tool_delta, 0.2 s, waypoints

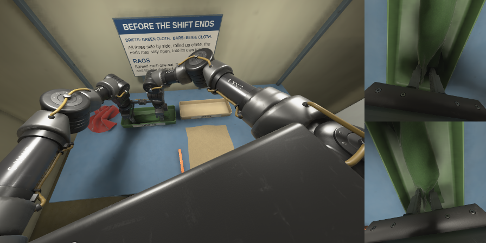R -132 651 452, 0 100 0, -10 0 100, 21. L -312 649 435, 0 100 0, 9 0 -100, 21. Base. Head -23 57. Camera 672, 0 84 54, 100 0 0

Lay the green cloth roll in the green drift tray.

R500500498500500500511 L500500499500500500510 B500500500 E501500
